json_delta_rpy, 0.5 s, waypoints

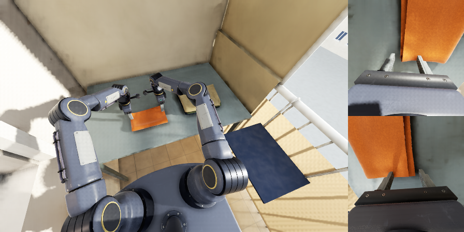R 626 -112 812, -15 0 -99, 99 0 -15, 70. L 622 108 817, -2 0 -100, -100 0 2, 61. Base. Camera 43 -22 1542, 53 -17 -83, -31 -95 0

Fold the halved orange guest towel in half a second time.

{"right": {"position": {"x": 0.1, "y": -0.1, "z": -5.8}, "rotation": {"roll": 0.2, "pitch": 0.4, "yaw": 0.0}}, "left": {"position": {"x": -1.5, "y": 0.6, "z": -6.4}, "rotation": {"roll": 0.1, "pitch": 0.0, "yaw": 0.0}}, "base": {"forward": 0.3, "left": 0.0, "turn_left": 0.0}}
